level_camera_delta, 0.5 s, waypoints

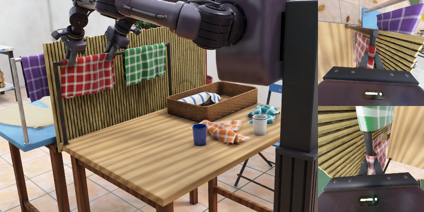R -239 248 1585, -53 82 20, 58 52 -63, 18. L -375 241 1455, -36 85 39, -58 -53 63, 18. Camera 583, -2 29 96, 100 5 0

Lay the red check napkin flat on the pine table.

R503487498501500501496 L503492497500500500496
